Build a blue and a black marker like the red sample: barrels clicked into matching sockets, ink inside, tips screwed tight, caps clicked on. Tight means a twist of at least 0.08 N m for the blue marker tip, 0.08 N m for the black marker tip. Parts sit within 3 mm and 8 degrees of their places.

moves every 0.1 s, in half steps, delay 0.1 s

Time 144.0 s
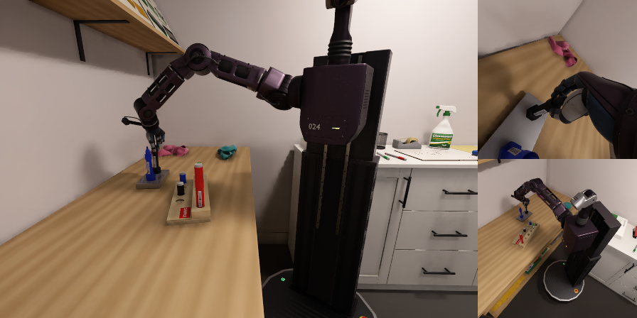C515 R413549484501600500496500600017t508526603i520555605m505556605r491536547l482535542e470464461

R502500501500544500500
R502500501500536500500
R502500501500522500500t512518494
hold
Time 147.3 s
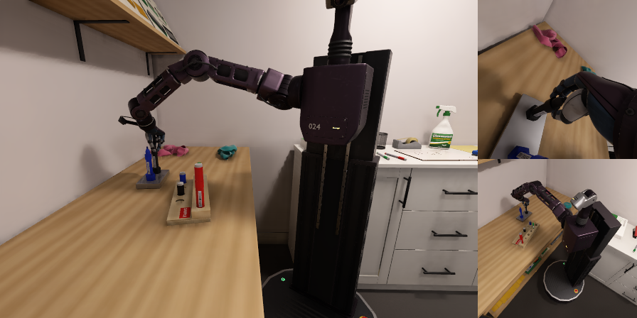C515 R414549484501600500519499598014t505526603i521553605m505552604r492535548l482534543e468470461

Rt513509498m500499500r500501499
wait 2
Rt506504500i499497499
Rt501500500i500500501m500500499
Rt500498500i500502500m500502500
R500500500t501496500i500504500m500505500
Rt504492501i500507500m500508501r500500501l500499502
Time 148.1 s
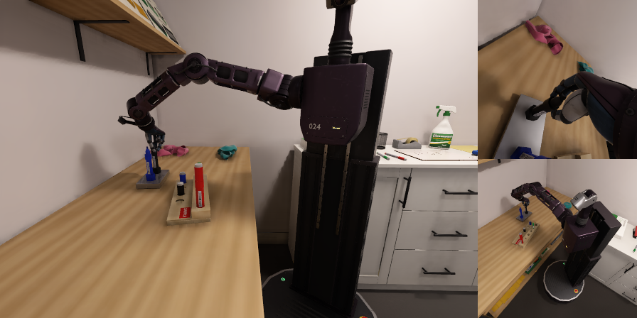C515 R414549484501600500523500597016t504525603i521555606m505552604r492536547l482535542e468471461

Rt507492501m500507501r500499503l500499503
Rt507494501i499503500r500498506l501498505
Rt504498501m500502501l500499503
hold
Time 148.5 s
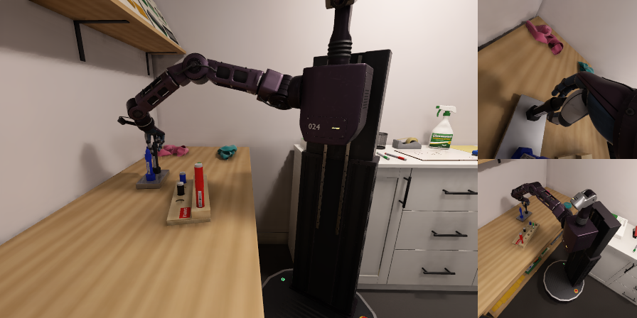C515 R413549484501600500523500597031t510517604i521561606m505560605r492534550l482534545e468471461

Rt501501500m500501500r500500502l500500501
Rr500500502l501500501
Rr500500503l501500503
Rr500500502l500500501
Rl500500501
Rl500500501
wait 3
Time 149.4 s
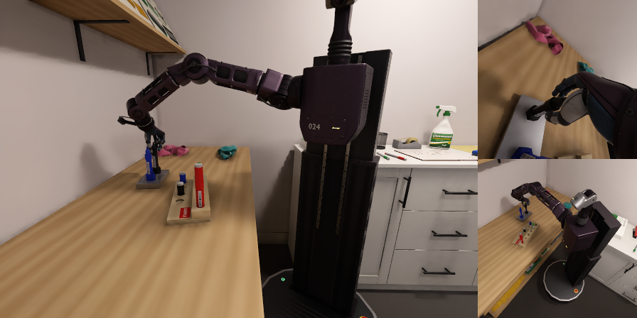C515 R413549484500600500523500597032t513517604i520561605m505562605r492534556l482533550e468471461

R501498498
Re498504492
hold
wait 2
R504478501
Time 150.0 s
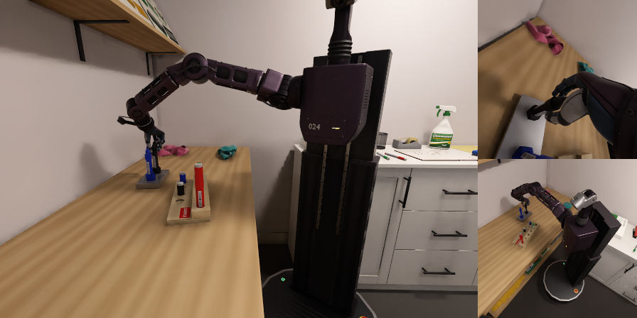C515 R413549484500600500523500597032t513517604i520561605m505562605r492534556l482533550e468471460

R504456499t500499500i500501500m500501500
R509428494498498500500
R520414487499494502500i500501500
R544426469500490502500e536414496
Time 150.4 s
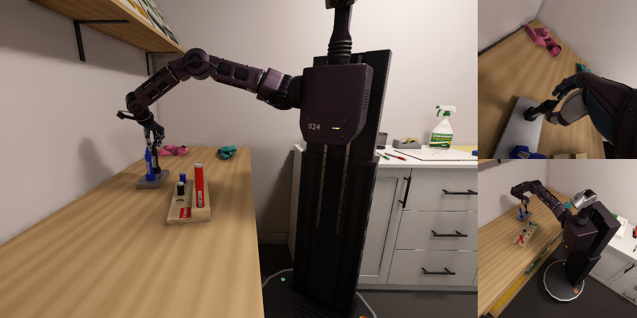C515 R413542484500600500523500597033t512517604i520562605m505562605r492534556l482533550e469466461

R569456453500488500500e541414482
R583498444501488498500e533438484
R585532441501490498500e521464495
R579558443500490498500e507490504
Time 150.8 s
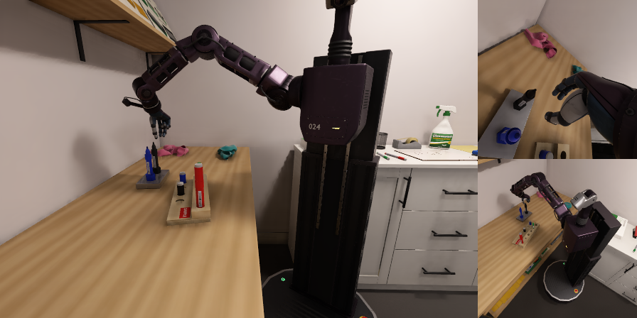C515 R424532476499600500516500599033t512516604i520562605m505562605r492534556l482533550e477450459

R574568446500488500500e496506501
R570572449500488500500e488520501
R567574452500488500500e483526490
R557570460498490499500e481530478
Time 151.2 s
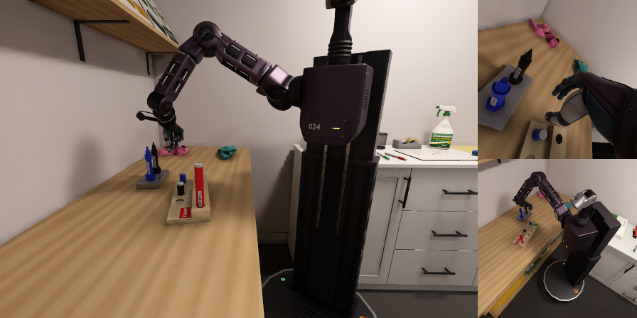C515 R439545466499600501508499600033t512516604i520562605m505562605r492534556l482533550e477449459

R546562469498492499500
R530548479
R520536487500496500500
R509520494
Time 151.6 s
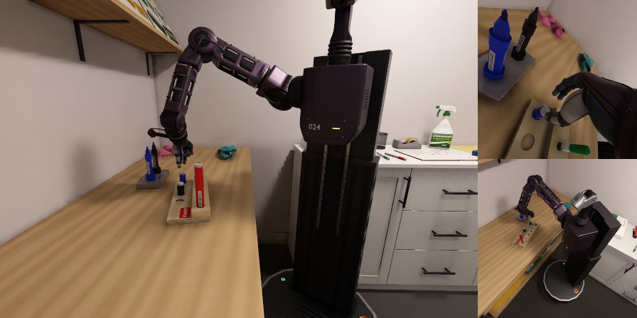C515 R447557459500600500502500600033t512516604i520562605m505562605r492534556l482533550e474455454

hold
R502498500
hold
hold
R500514500
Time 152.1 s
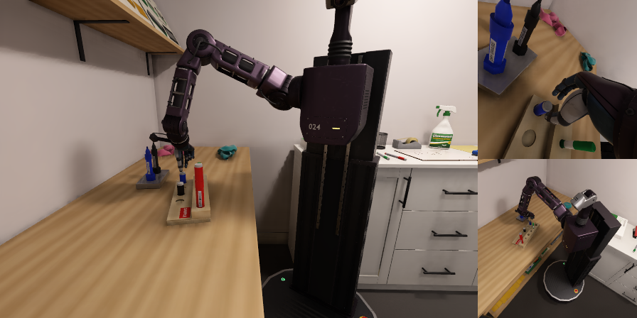C515 R449560458500600500501500600033t512516604i520562605m505562605r492534556l482533550e473456452

R500528500t500501500i500499500
R500536500t501506499i500497499m500498499r500500499l500500499
R502534500t500502500i500498500m500498500r499500500l500499500
R502528500t500504500i500498500r500500499
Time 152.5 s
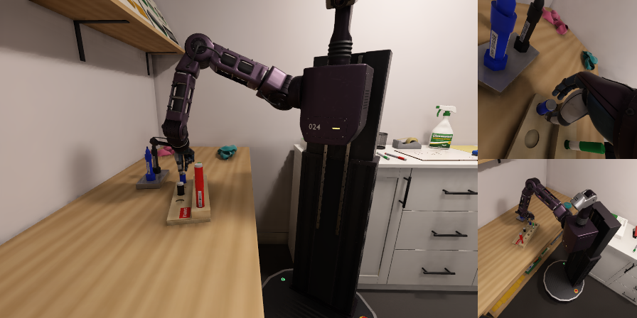C515 R448564458500600500501500600031t513518604i520561605m505562605r492534555l482533550e471460451

R502520500t500498500i500501500m500501500r500500501
Rt500499500i500501500m500499500
R502502500i500501500l500501500
hold
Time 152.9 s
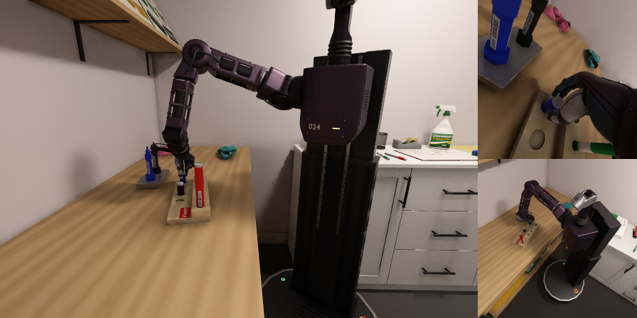C515 R448569459500600500501500600029t513519604i520561605m505561605r492534556l482532550e470464450

Rt500504500i500495500m500496500
hold
Rt500504500i500495500m500496500
Rt500503500i500495500m500496500
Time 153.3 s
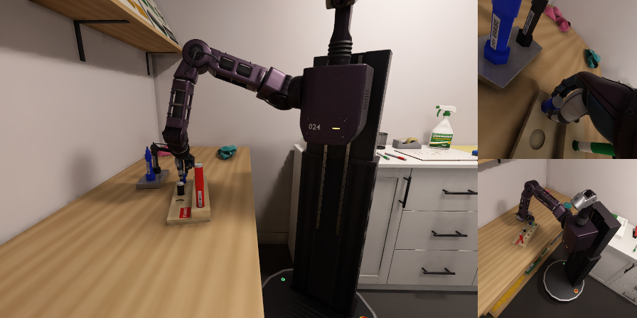C515 R448569458500600500501500600022t513522604i520557605m505557605r492534556l482533550e470463450

Rt500503500i500496500m500496500
Rt500499500i500499500m500501500
Rt500504499i499499499m500500499r500500499l501500499
Rt501507498i499498499m500498499r500500497l501500498
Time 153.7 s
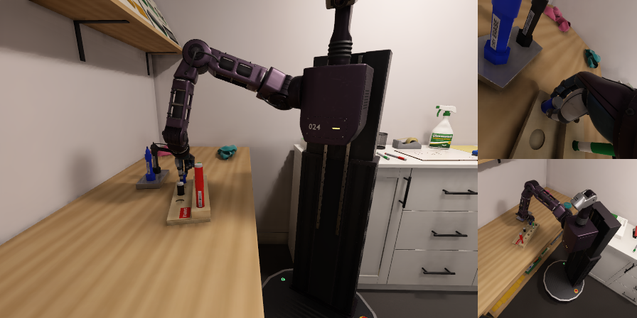C515 R448569458500600500501500600020t513522604i520554606m505555605r492534556l482533550e470463450

hold
Ri500496499l500500498
Rm500497499r500500498l500500498
Rr500500498
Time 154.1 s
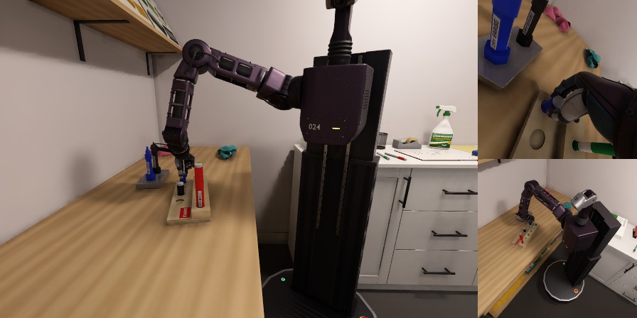C515 R448569458500600500501500600018t513524604i520555605m505555605r492534553l482533548e470463450

Rr500500498l500500498
R502496500
R500480500500498500500t500506499r500500498l500501498
R496460499500494500500
R480438503500484500500
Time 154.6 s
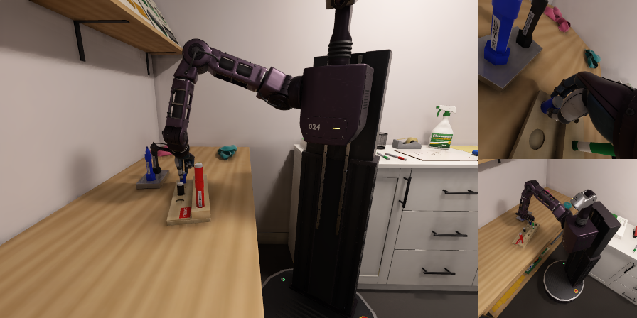C515 R448568458500600500501500600018t513524604i520554605m505554605r492533551l482534545e470463451

R462420505500476500500r500501499
R448412508500472500500e527452547
R440410508500470500500e527460553
R436412509500470500500
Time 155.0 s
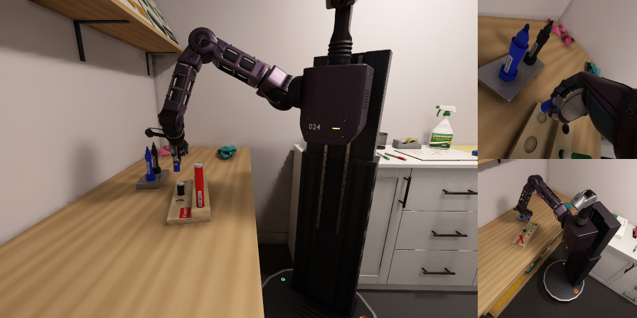C515 R441553459500600499487501599018t513524604i520554605m505554605r492534549l482534544e475453456

R432412509500470500500r500501499l500500499
R430414508500470502500
R430422508500470502500
R432436508502472501500
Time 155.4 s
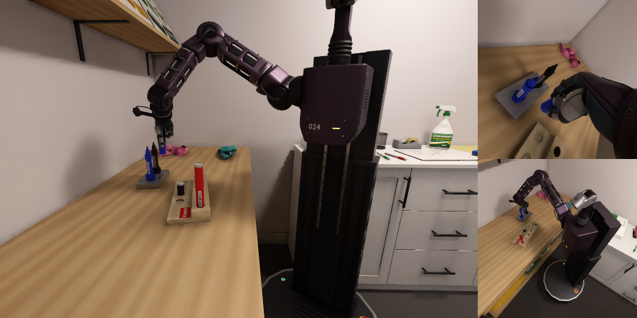C515 R428537461501600499468501595018t513524604i520554605m505554605r492535548l482534544e480447465

R440454508502478500500
R456482506500484500500
R474504502500488502500
R490510500500492502500
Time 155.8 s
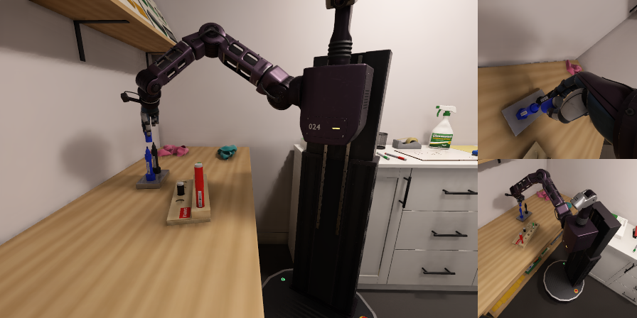C515 R416527463501600499453501589018t513524604i520554605m505554605r492535548l482534543e480448468

hold
hold
hold
Rt502516495i498491498m500492497r500500501l500500501
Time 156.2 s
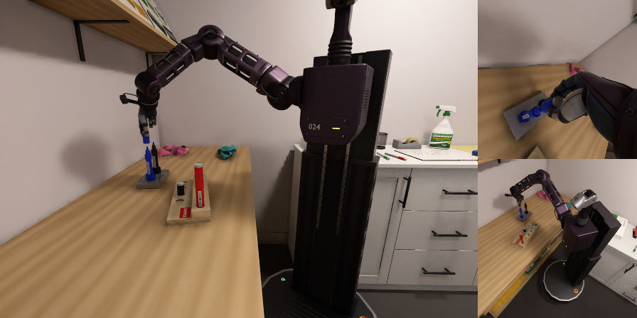C515 R415529463500600500450500587018t513524604i520554605m505554605r492535548l482534543e479449468

R502502500t504529488i497485495m500486494
R503512497t506537480i497480492m499482491r499500500
R503526497500500502500t505535481r499501499l500501499
R504538499t504529486i498483493m500485493r500501498e487516489
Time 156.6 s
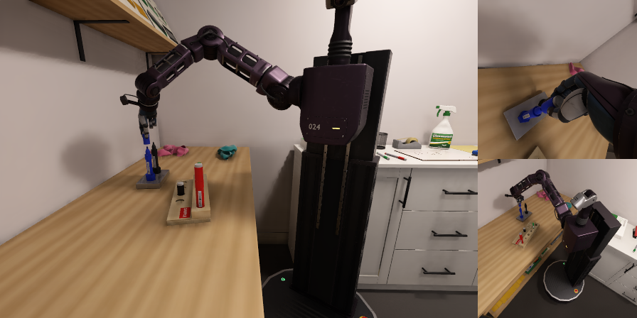C515 R415530463500600500450500587014t513527604i520554605m502552604r491535549l482534544e479449468

R502544500t502521492i498486495m504491496
R502540500t501517494i497487496m504494498
R502534500t500515495i496488496m502495498
R502528500t500512496i496489497m501495498
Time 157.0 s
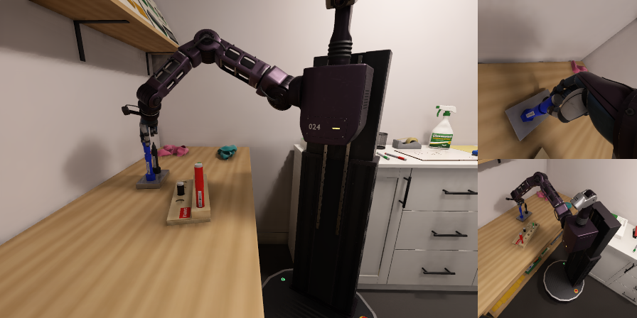C515 R415538463500600500450500587014t514527604i522555606m504552604r492536547l481535543e476452466

R502522500t500510497i497491497m501495498
R501518498i497489497
Rt501517495i497487496m501493498
Rt502524491i497484495m501491497
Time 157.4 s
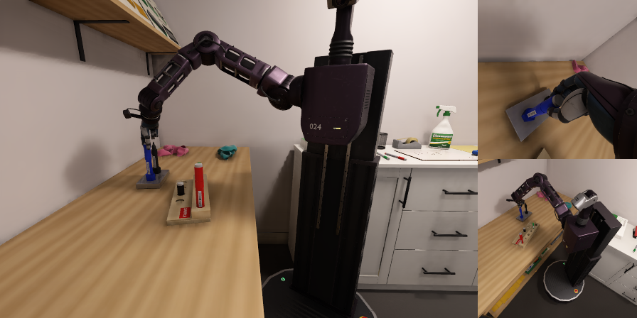C515 R415540463499600500450499587015t513525604i521554605m504552603r492536547l481535543e475454466

Rt503528488i496483494m501489496
hold
R500512498t502520492i496487495m501493497
R500506498t501515495i498489497m501495499
R500500498t500511497i498491497m501497500
R501496498t500509498i498492498m501498501
R501494498t500507498i498493498m501499500
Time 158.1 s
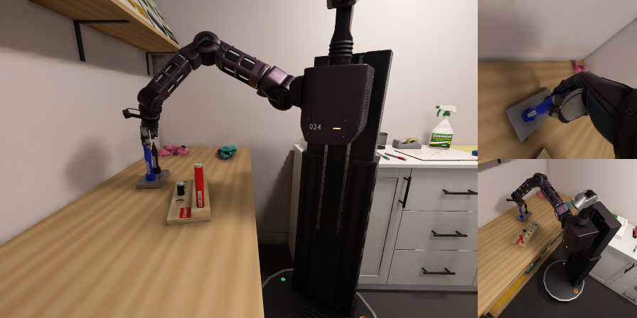C515 R415540463499600500450500587015t513526604i521554606m504552604r492536547l481535543e475454466

Rt501506498i498494498
Rt501505499i499495499
Rt501505499m501499500r500500501l501499501
Rt501505499i499496499r500499502
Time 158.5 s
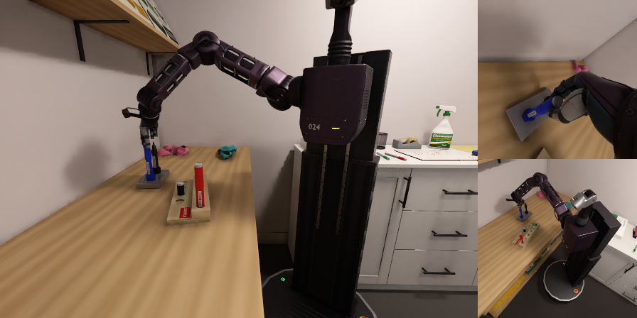C515 R415540463500600500450500587017t512524604i520554606m505553605r492536547l482535543e476454466

Rt501504499l501499502
Rr500499502
Rt502507499i499495499m500498499
R504496501m500497499r499500500
Rt501504499i499497499m500499499r500500499
Rt500499500i500500499m500500501
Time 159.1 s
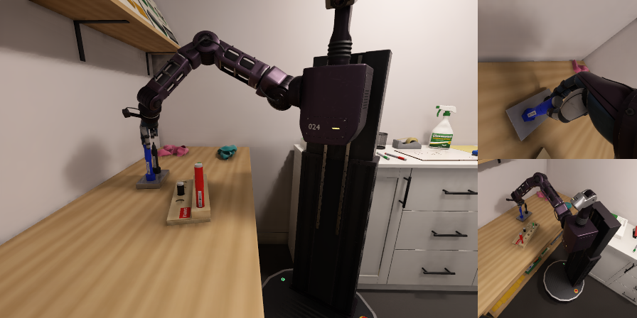C515 R415540463500600500450500587017t512524605i520554606m506554605r492535550l482534545e476454466

Rt500497500i500502500m500502500
Rt500496500i500504500m500504500
Rt500494500i500507500m500508500r500500502l500500501
R502500500t500496500m500506500r500499504
Ri500503500l500500502
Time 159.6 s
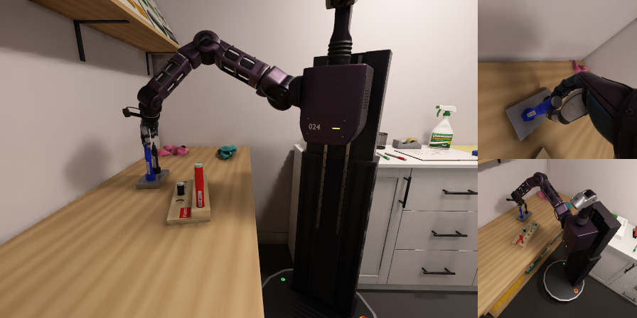C515 R415539463500600500450500587026t512520605i520558606m506558605r492535550l482534545e476453466

Rr500499504l500500502
Rr500500502
Rr500500502l500500501
Rl500499502
